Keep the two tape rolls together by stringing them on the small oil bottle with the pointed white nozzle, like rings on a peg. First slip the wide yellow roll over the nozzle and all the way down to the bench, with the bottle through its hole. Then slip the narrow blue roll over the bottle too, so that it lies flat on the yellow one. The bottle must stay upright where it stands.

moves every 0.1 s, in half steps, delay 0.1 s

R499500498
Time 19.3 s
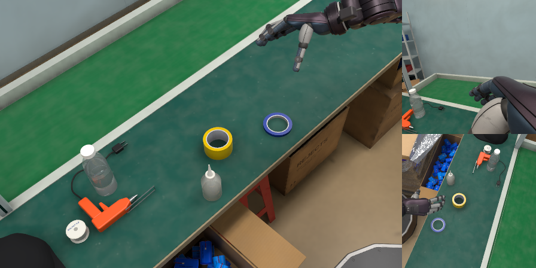C554 R522653412441567455431489572080t513490603i518589604m503590605r489590602l476588586e619658439

R498500501
R498506507500504500500
R494514521498508501500e501516496
R492528539497514499500e504530494
R488540553495520497500e501544491
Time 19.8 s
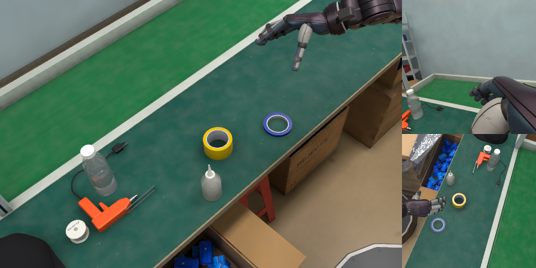C554 R521654413440567456433489573080t513490603i518589604m503590605r489590602l476588586e619659439

R487556561495524497500e502554487
R483572563494526496500e496562482
R477590558494526494500e489570479
R471604546493524492500e477576474
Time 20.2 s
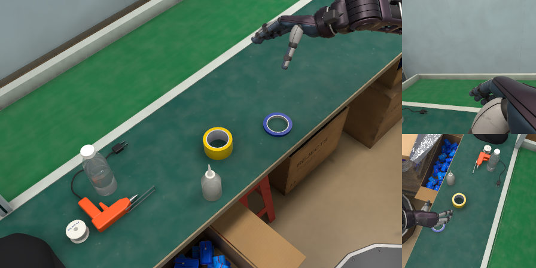C554 R519664425436566462444493583080t513490603i518589604m503590605r489590602l476588586e619668437

R461614528494520489500e465580470
R451618506496516487500e450580464
R441616482499510485500e439574461
R434610459502504487500e431568458
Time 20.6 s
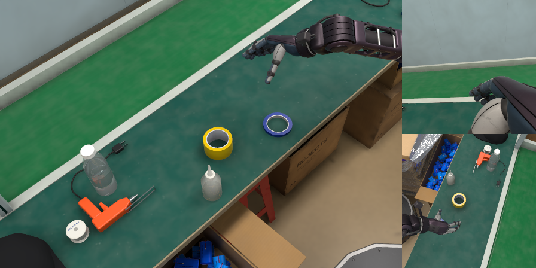C554 R512685432435569468455500589080t513490603i518589604m503590605r489590602l476588586e613682431

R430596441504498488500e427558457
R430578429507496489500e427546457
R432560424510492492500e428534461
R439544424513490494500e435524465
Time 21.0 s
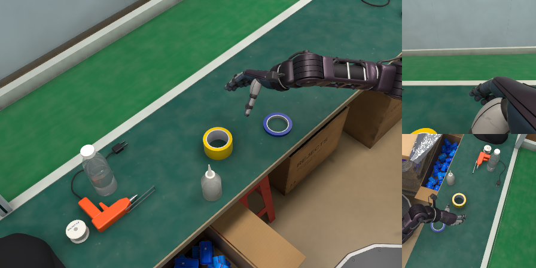C554 R499704423441575470456501590080t513490603i518589604m503590605r489590602l476588586e599694423

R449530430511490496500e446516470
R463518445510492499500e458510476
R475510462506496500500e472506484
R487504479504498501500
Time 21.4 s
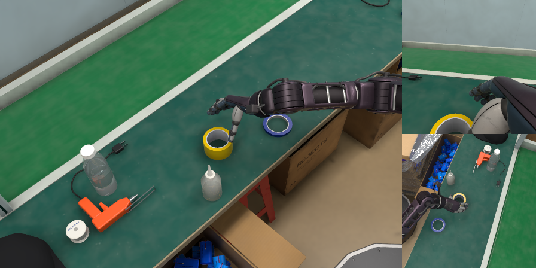C554 R489711410445579472451496587080t513490603i518589604m503590605r489590602l476588586e588697417

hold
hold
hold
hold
